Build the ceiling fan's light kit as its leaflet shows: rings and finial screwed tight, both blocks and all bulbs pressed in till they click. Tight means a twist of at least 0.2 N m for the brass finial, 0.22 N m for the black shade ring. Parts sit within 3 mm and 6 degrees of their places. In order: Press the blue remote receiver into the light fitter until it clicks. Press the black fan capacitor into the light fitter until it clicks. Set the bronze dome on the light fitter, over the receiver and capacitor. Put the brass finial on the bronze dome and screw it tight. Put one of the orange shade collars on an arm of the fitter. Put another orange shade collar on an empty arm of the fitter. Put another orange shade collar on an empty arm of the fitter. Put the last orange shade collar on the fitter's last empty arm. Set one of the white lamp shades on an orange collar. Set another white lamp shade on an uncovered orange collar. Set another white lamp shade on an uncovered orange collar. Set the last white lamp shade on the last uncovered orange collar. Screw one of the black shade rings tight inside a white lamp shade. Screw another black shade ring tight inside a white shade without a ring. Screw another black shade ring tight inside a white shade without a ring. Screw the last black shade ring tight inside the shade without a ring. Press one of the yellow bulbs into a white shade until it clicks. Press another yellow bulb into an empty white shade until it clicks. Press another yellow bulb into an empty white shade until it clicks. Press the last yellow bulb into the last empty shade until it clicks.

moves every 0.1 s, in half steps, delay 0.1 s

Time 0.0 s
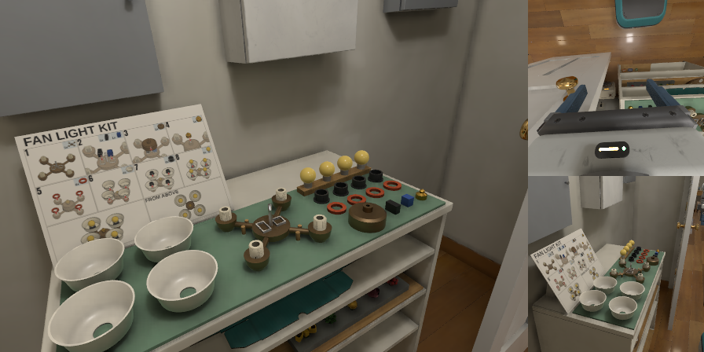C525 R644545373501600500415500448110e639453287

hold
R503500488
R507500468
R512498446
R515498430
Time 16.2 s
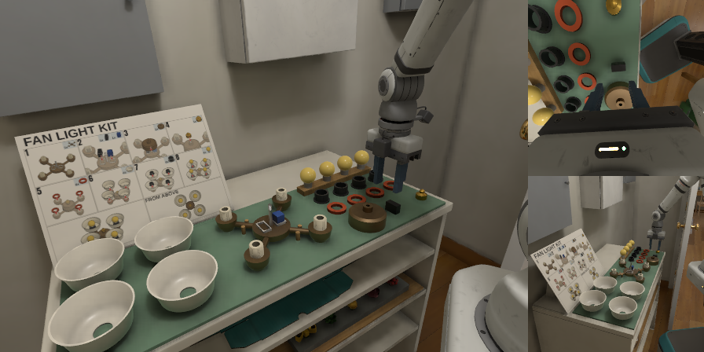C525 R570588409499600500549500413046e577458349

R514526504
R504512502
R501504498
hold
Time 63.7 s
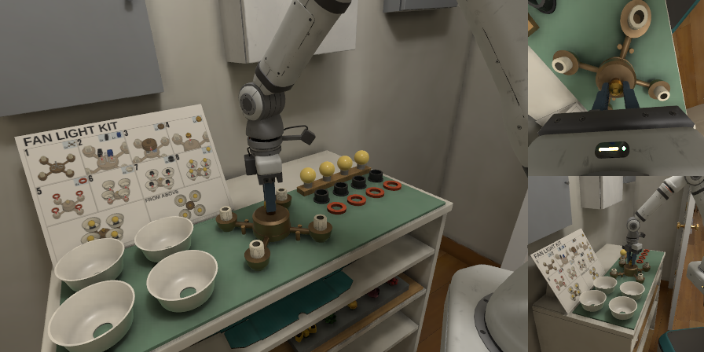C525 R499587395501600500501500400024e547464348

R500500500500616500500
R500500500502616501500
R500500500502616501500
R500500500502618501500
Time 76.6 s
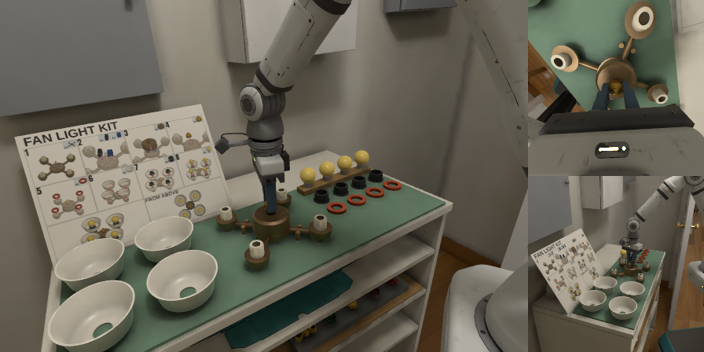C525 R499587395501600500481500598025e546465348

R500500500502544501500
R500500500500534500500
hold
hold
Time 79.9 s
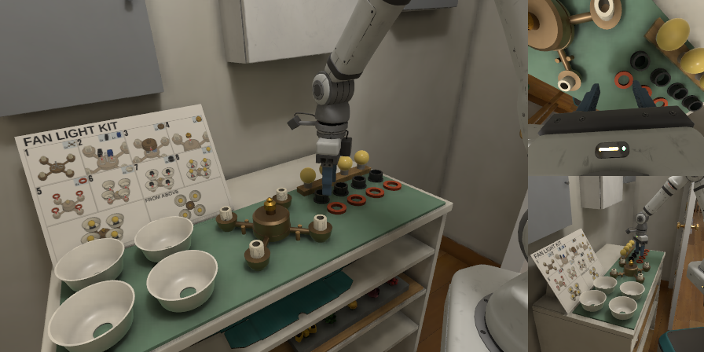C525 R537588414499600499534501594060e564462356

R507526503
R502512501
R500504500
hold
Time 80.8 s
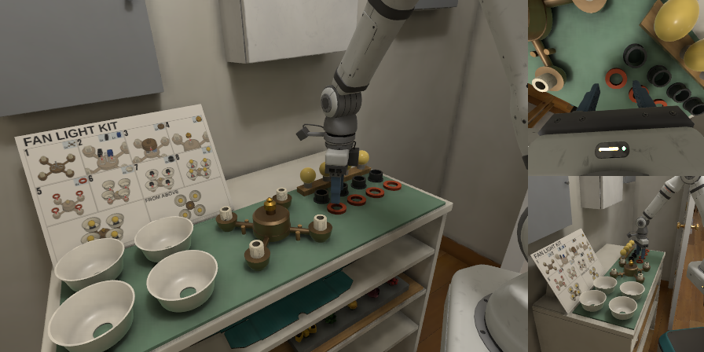C525 R540595416500600500533500594060e563465360

R500546500
R500538500
R501522498
hold
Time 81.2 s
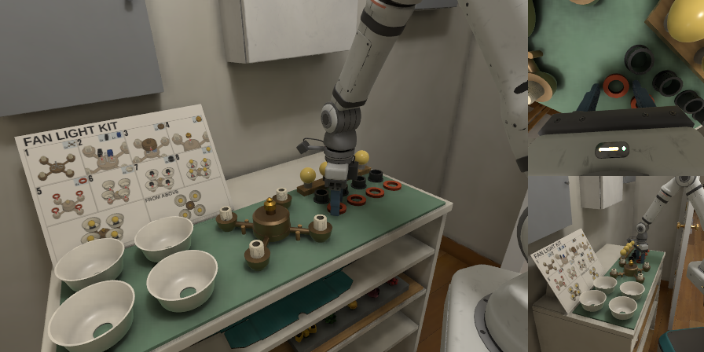C525 R540604416500600500533500594060e561469366

R500500500
hold
R500500500500500500482
hold
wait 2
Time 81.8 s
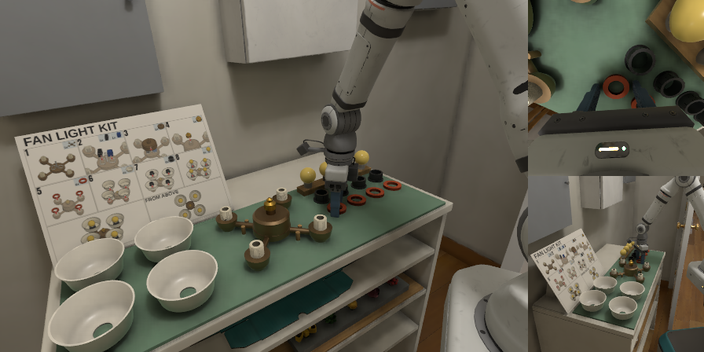C525 R540604416500600500533500594060e561469366

hold
hold
hold
hold
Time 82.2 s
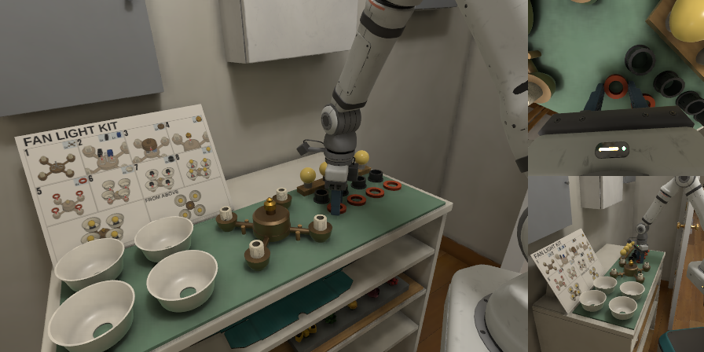C525 R540604416500600500533500594043e561469366

R497472497
R490442489500498500500
R465430465500494500500
R438436441500492500500
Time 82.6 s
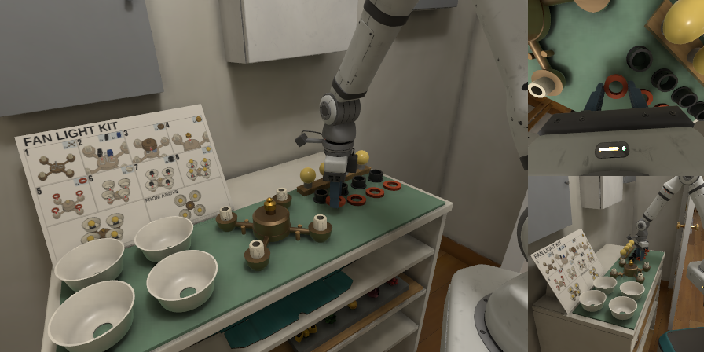C525 R538596414500600500532500595043e562466362

R420452424500492500500
R413466414500490500500
R410478411498488499500
R408480410497488501500
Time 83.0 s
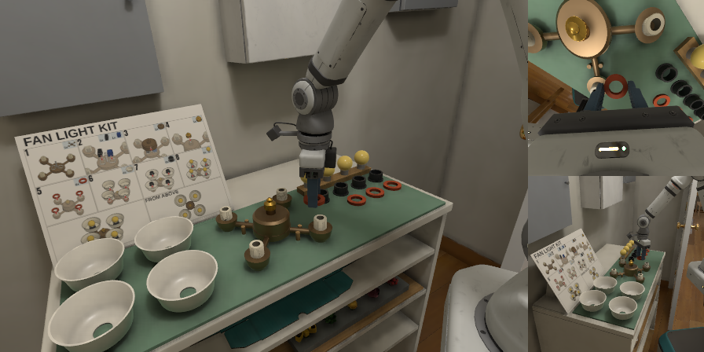C525 R521586397500600501525499597043e559460347

R406482409499490502500
R408482410499490502500
R409490413497488501500
R417498420497490501500
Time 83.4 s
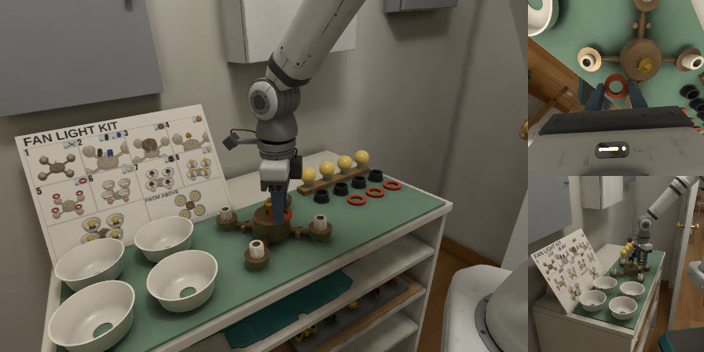C525 R501583378500600501517499599043e554458338

R446512448499494502500
R475522476
R492524494
R496518498
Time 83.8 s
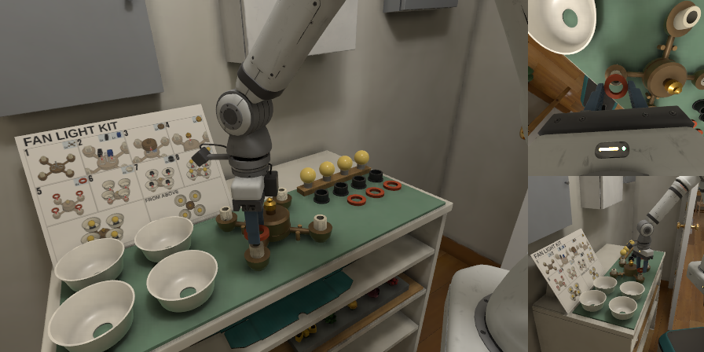C525 R492586369500600501513499599043e547460334

R500510500
R502506501
R500504500
hold
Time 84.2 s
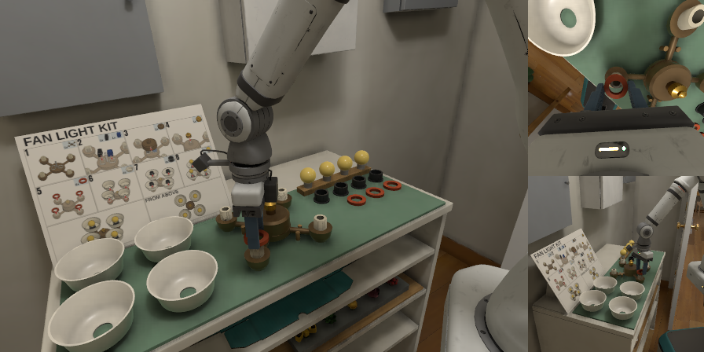C525 R491588369499600500513500599043e546461336

R500500500
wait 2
R499506502
R499510502498500499500
R499510502
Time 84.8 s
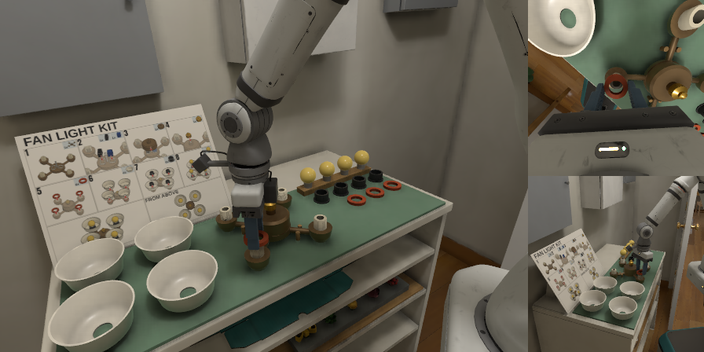C525 R491588369499600501513500599043e545461336

R499506502
R500508500
R500514500
R500522500
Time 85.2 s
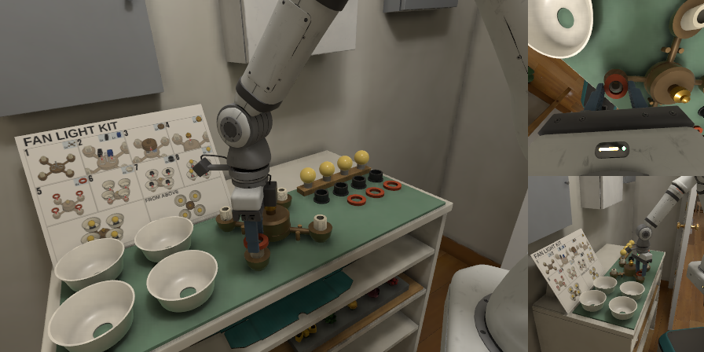C525 R491590369500600500513500599043e544462337

R500528500
R502530501
R500522500
R500510500
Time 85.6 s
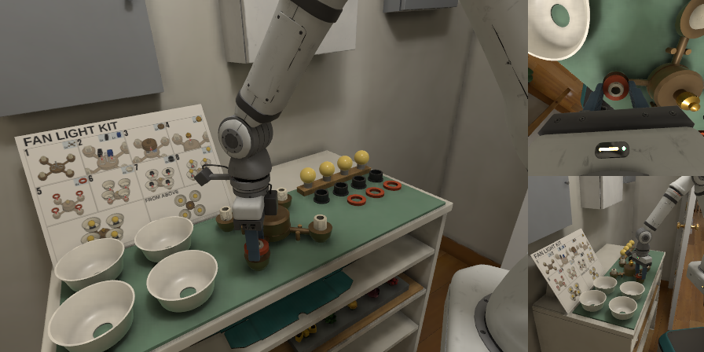C525 R491595369500600499513501599045e541464339

hold
R500500500501500498505
R502498501
R500498500500500500500
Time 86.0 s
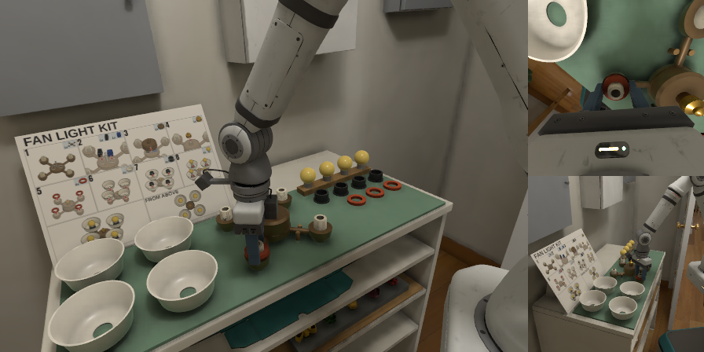C525 R491597369500600500513500599046e539465339

hold
hold
R501500498500500500513
hold
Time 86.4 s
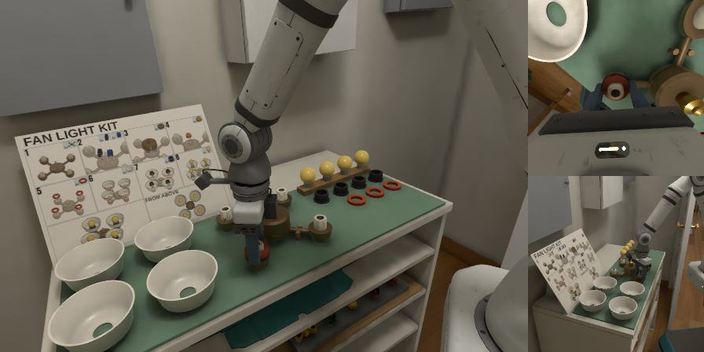C525 R491597369500600500513500599047e540465339

hold
hold
hold
hold
R500474500
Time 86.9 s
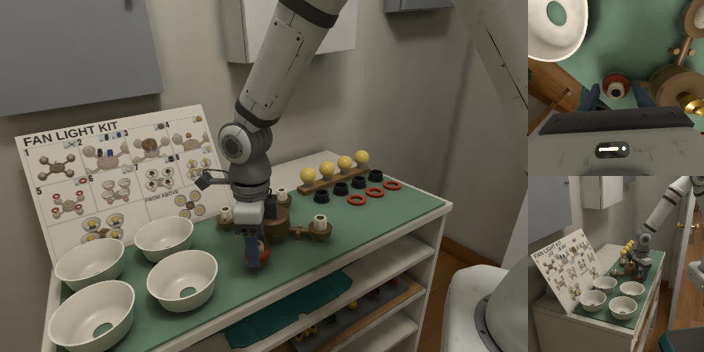C525 R491597369500600500513500599060e540465339

R505448504
R525436522
R547442542500502500500
R569464562500506500500
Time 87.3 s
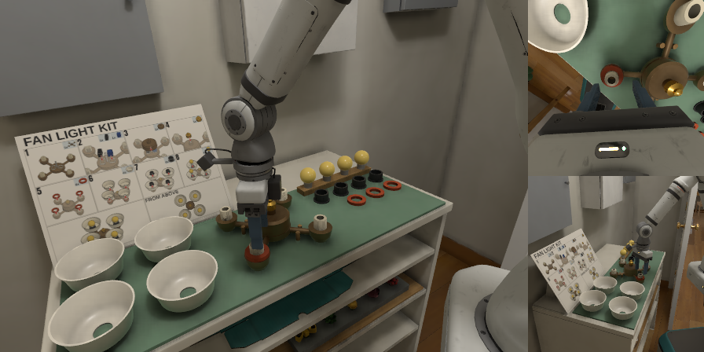C525 R495586372500600500513500599060e546461337

R584488573500506500500
R590500578500506500500
R590504580501506498500
R590506580501506498500
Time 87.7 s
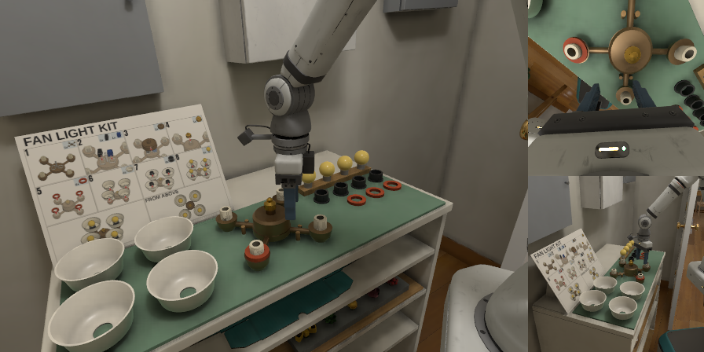C525 R512583388499600499518501598060e556458340

R591506581503506499500
R591506581503506499500
R592506579501506498500
R591506581501506498500
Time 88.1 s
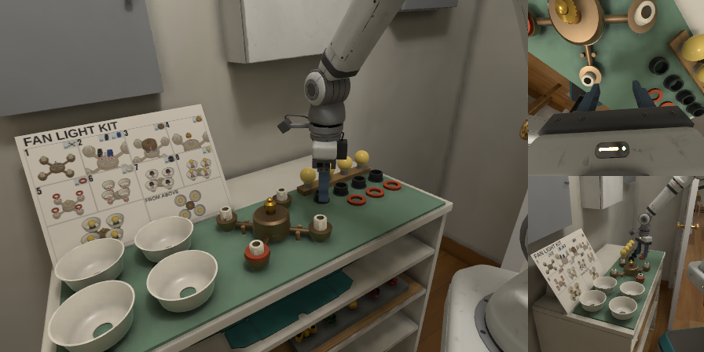C525 R532584404500600500522500598060e563459347

R590508580501506498500
R584518573
R573530564502504501500
R545538541
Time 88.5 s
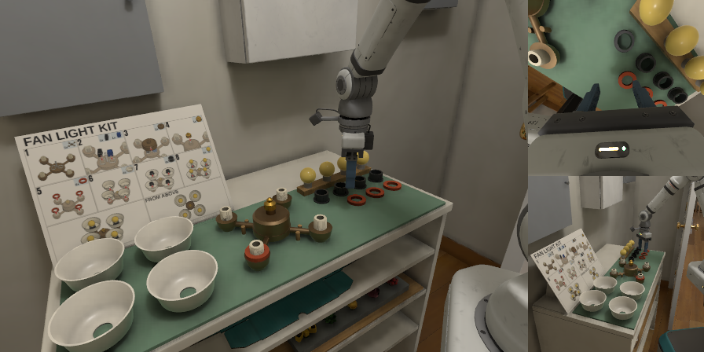C525 R550587420500600499526501597060e569462357

R520536520501502498500
R505526504
R501514503
hold
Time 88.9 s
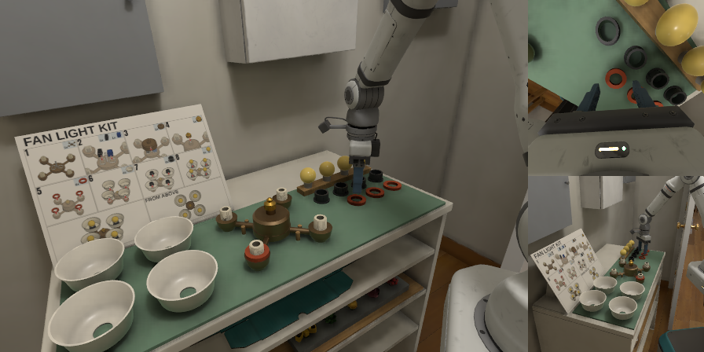C525 R555594424500600500527501596060e570466364

hold
hold
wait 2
R501522498
R502542496
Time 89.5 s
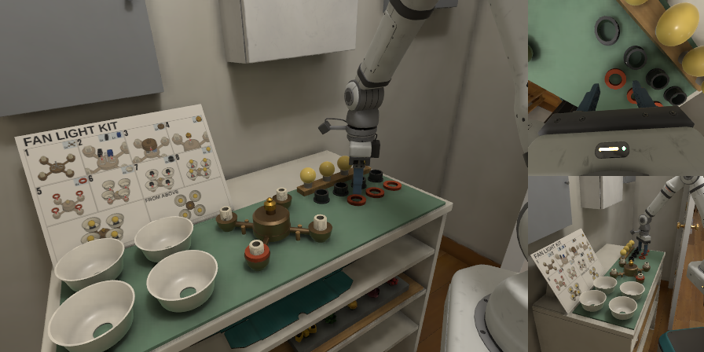C525 R555594424500600500527500596060e570466365

R501548498
R501538498
R501522498
hold
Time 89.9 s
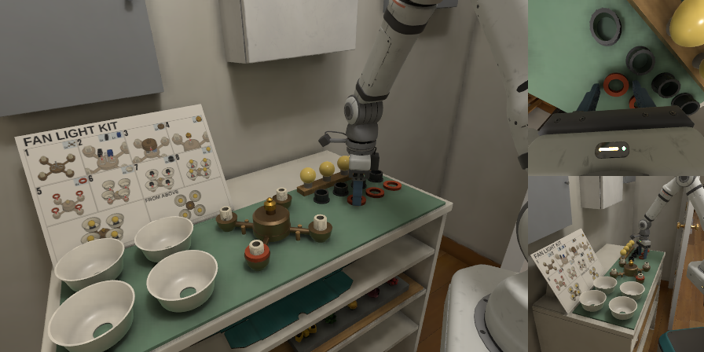C525 R555603424500600500527500596060e569470370

hold
hold
R500500500500500500483
hold
hold
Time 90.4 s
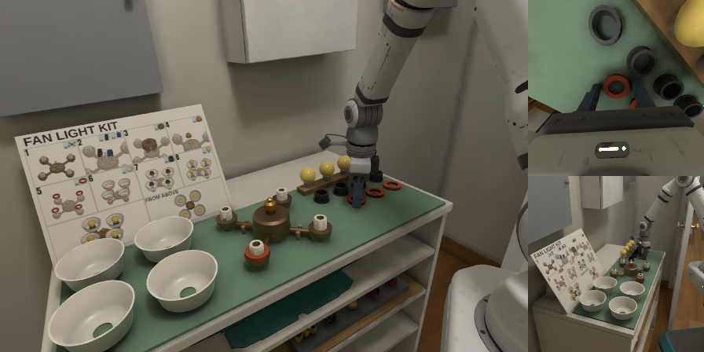C525 R555604424500600500527500596059e568470371

hold
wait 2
R500500500500500500497
hold
R500500500500500500490
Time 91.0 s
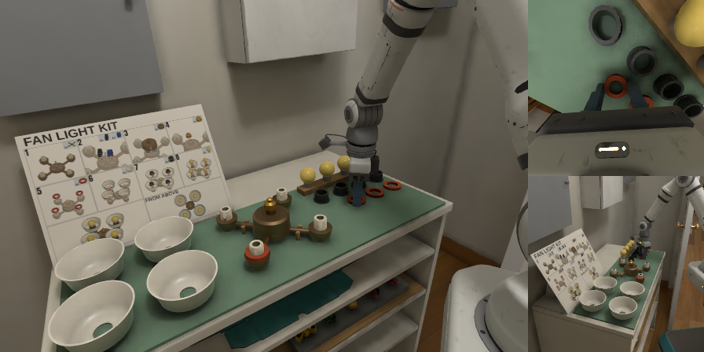C525 R555604424500600500527500596042e568470371

hold
R500500500500500500504
hold
hold
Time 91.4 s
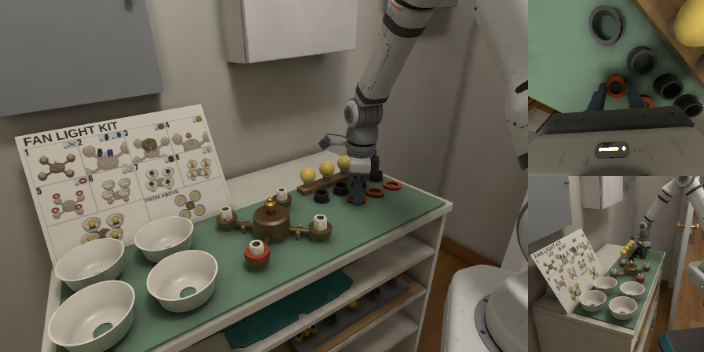C525 R555604424500600500527500596036e568470371

R500500500500500500521
hold
hold
hold
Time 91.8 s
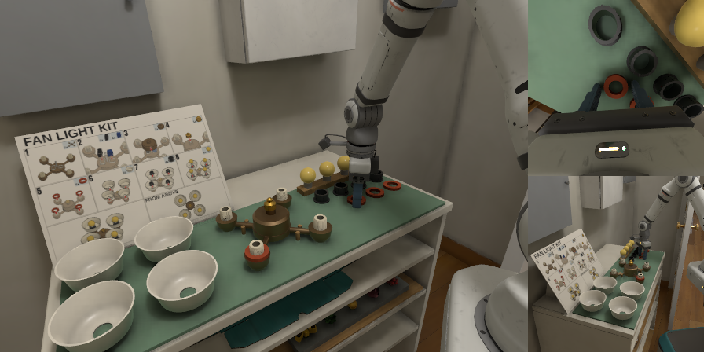C525 R555604424500600500527500596060e568470371

hold
hold
R500470500
R500442500
R500442500
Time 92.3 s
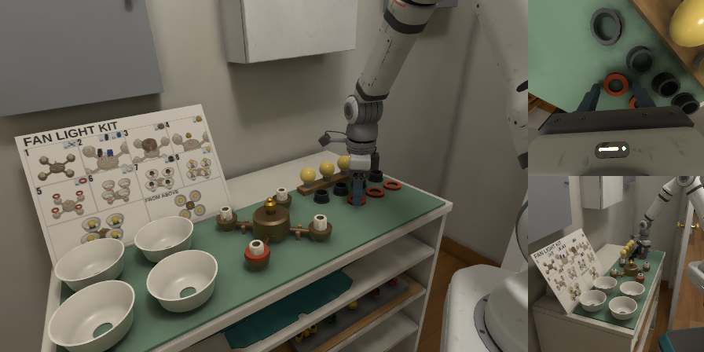C525 R555600424500600500527500596060e569469369

R500464500
hold
R500500500
hold
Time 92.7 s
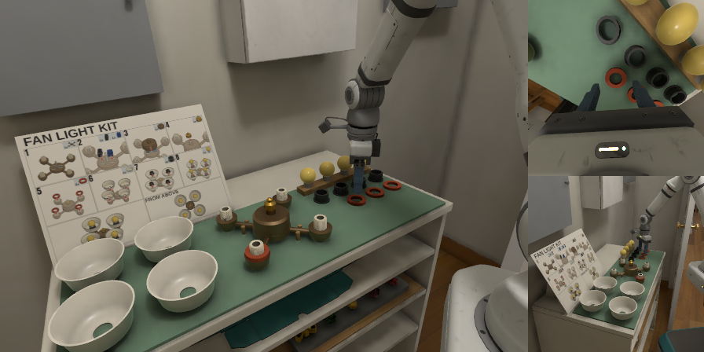C525 R555593424500600500527500596060e570465364

hold
hold
R500500500
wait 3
R500522500
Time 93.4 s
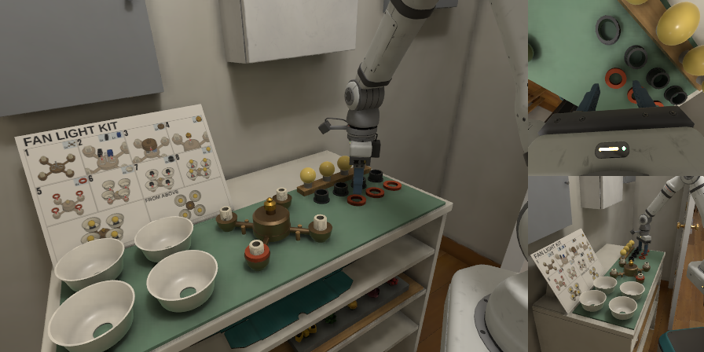C525 R555594424500600500527500596060e570466364

R501544498
R500550500
R500540500
R500524500
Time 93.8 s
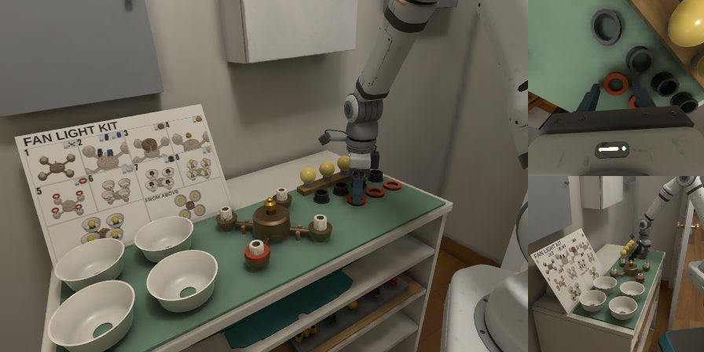C525 R555602424500600500527500596060e569469369

hold
hold
hold
R500500500500500500482
hold
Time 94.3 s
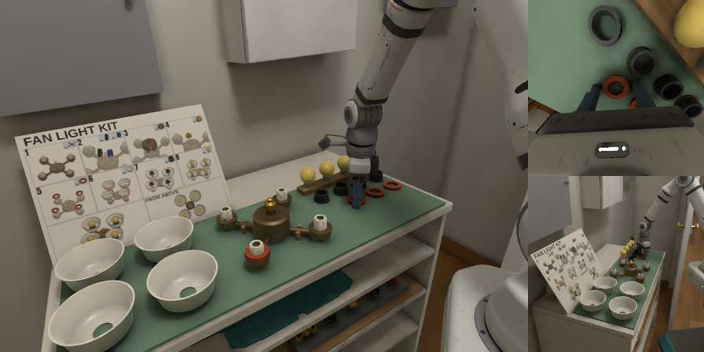C525 R555604424500600500527500596060e568470371

hold
hold
hold
hold
